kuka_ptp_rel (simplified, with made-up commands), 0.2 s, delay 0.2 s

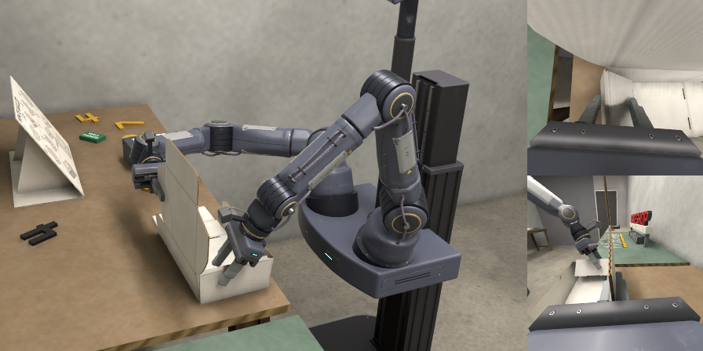R joints 34 80 85 67 -20 61 -78, 602 -21 153, 1 99 -13, 100 0 7, 3. L joints -24 23 -32 106 21 25 -28, 537 208 65, 49 -22 -84, -10 -98 19, 51. Torso joints 403. Base. Camera 905 1285 844, -36 -83 -43, -92 39 2

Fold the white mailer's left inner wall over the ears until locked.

R: PTP_REL {A1 -0.04, A2 0.03, A3 -0.01, A4 -0.16, A5 0.01, A6 0.11, A7 -0.05}
R: GRIP(0.0)
L: PTP_REL {A1 -5.54, A2 4.39, A3 -5.35, A4 0.55, A5 -1.92, A6 -2.13, A7 5.35}
L: GRIP(49.6)
